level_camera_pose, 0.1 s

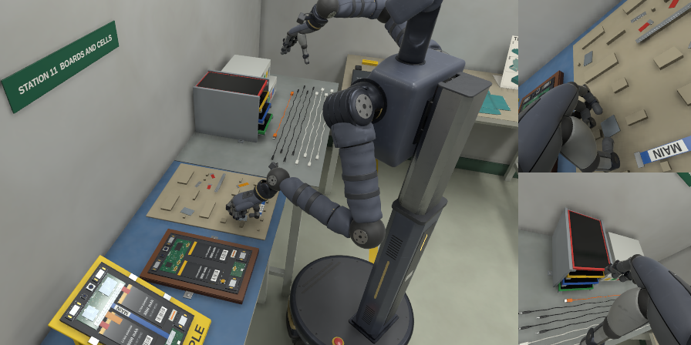R 156 529 1401, 0 100 0, -67 0 74, 96, tips 15 -12 123, 21 106 124, 4 106 125, -13 107 122, -28 104 102. L -13 944 972, -2 100 0, 100 2 -9, 23, tips 16 -21 106, 17 -73 107, 6 -44 75, -10 -40 66, -21 -39 60. Base. Camera 957, 3 61 79, 100 -5 0
R539632600500600500433500574096t500500500i500500500m500500500r500500500l500500500 L497736493498600500600502491023t500500500i500500500m500500500r500500500l500500500 B500500500

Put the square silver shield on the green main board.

L497739493498600500600502491023i499500500
